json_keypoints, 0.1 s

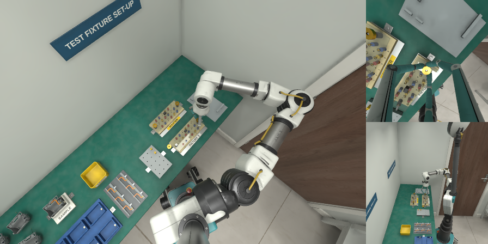R 434 -259 60, 0 0 -100, -88 -48 0, 18, tips 0 -15 197, 11 -3 197, -12 16 199. Base. Camera 150 -35 940, 33 -14 -93, -42 -91 0
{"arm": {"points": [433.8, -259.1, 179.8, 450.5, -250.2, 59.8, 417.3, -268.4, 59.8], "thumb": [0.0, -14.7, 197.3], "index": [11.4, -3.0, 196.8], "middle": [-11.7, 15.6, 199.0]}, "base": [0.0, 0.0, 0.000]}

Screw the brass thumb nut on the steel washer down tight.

{"arm": {"points": [430.6, -255.1, 180.5, 447.1, -245.9, 60.5, 414.1, -264.4, 60.5], "thumb": [0.0, -15.7, 197.3], "index": [9.6, -2.2, 196.4], "middle": [-13.7, 15.6, 199.0]}}
